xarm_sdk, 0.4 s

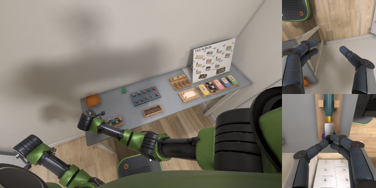R 417 219 100, -2 -1 -100, -97 -25 2, 4, tips 0 -10 143, 12 12 146, -12 10 145. L 293 501 132, 0 0 -100, 15 99 0, 51, tips 0 34 145, 12 -33 146, -12 -33 146. Base. Camera 98 -13 922, 50 -12 -86, -22 -97 0
right.set_servo_cartesian([417.4, 218.9, 99.9, 178.9, -0.1, -75.7])
right.set_gripper_position(25)
right.move_thumb(0.0, -10.0, 142.6)
right.move_index(11.5, 11.7, 145.8)
right.move_middle(-11.5, 9.9, 145.2)
left.set_servo_cartesian([292.9, 501.3, 131.8, -179.8, 0.0, 171.4])
left.set_gripper_position(342)
left.move_thumb(0.0, 34.4, 145.3)
left.move_index(11.5, -33.4, 146.5)
left.move_middle(-11.5, -33.4, 146.5)
base.move(0.0, 0.0, 0.0)

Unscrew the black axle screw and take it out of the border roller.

right.set_servo_cartesian([419.0, 218.6, 101.0, 179.9, -0.1, -50.7])
right.set_gripper_position(10)
right.move_thumb(0.0, -14.2, 142.7)
right.move_index(11.5, 13.6, 144.7)
right.move_middle(-11.5, 13.7, 145.1)
left.set_servo_cartesian([293.1, 501.5, 131.7, -179.8, 0.1, 171.4])
left.set_gripper_position(340)
left.move_thumb(0.0, 34.1, 145.4)
left.move_index(11.5, -33.8, 146.7)
left.move_middle(-11.5, -33.8, 146.7)
base.move(0.0, -0.1, 0.0)
